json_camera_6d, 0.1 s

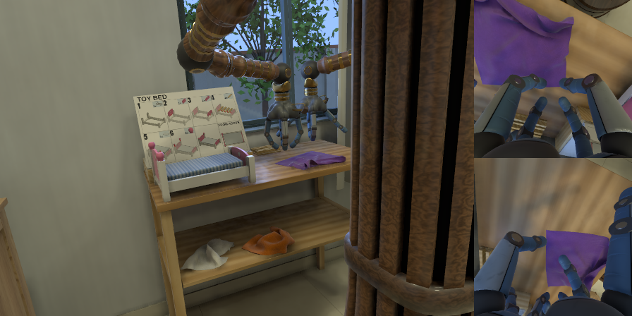R 333 -99 1429, 8 96 26, -8 26 -96, 42, tips 0 -31 179, 144 0 160, 0 31 179, -146 0 158. L 193 -55 1312, 8 96 26, -5 26 -96, 43, tips 0 31 179, 31 0 179, 0 -31 179, -31 0 179. Base. Camera 1144, -8 -96 -26
{"right": {"position": [0.333, -0.099, 1.429], "rotation": [0.994, -0.059, -0.097, -0.079, 0.262, -0.962], "gripper": 0.042, "thumb": [0.000, -0.031, 0.179], "index": [0.144, 0.000, 0.160], "middle": [0.000, 0.031, 0.179], "ring": [-0.146, 0.000, 0.158]}, "left": {"position": [0.193, -0.055, 1.312], "rotation": [0.995, -0.067, -0.070, -0.050, 0.260, -0.964], "gripper": 0.043, "thumb": [0.000, 0.031, 0.179], "index": [0.031, 0.000, 0.179], "middle": [0.000, -0.031, 0.179], "ring": [-0.031, 0.000, 0.179]}, "base": [0.000, 0.000, 0.000]}

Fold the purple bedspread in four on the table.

{"right": {"position": [0.334, -0.081, 1.431], "rotation": [0.991, -0.052, -0.122, -0.105, 0.262, -0.959], "gripper": 0.042, "thumb": [0.000, -0.031, 0.179], "index": [0.147, 0.000, 0.157], "middle": [0.000, 0.031, 0.179], "ring": [-0.146, 0.000, 0.158]}, "left": {"position": [0.189, -0.036, 1.312], "rotation": [0.996, -0.069, -0.059, -0.039, 0.259, -0.965], "gripper": 0.043, "thumb": [0.000, 0.032, 0.179], "index": [0.031, 0.000, 0.179], "middle": [0.000, -0.031, 0.179], "ring": [-0.031, 0.000, 0.179]}, "base": [0.000, 0.000, 0.000]}
